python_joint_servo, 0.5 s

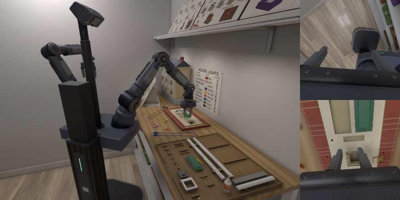R joints 19 34 -36 90 8 47 -87, 383 -532 942, 0 0 -100, 57 -82 0, 37. L joints -6 -9 -4 99 -21 91 2, 322 311 1230, 0 0 -100, 0 -100 0, 110. Torso joints 588. Base. Camera -807 -672 1471, 89 34 -32, 34 -94 -3
right.servo_j([0.328, 0.598, -0.621, 1.562, 0.138, 0.816, -1.512])
right.gripper.move(0.037)
left.servo_j([-0.102, -0.152, -0.070, 1.724, -0.360, 1.582, 0.031])
left.gripper.move(0.110)
torso.move(0.588)
base.move(0.000, 0.000, 0.000)

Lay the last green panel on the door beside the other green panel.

right.servo_j([0.515, 0.425, -0.647, 1.778, 0.134, 0.713, -1.778])
left.servo_j([-0.102, -0.150, -0.071, 1.724, -0.361, 1.580, 0.031])
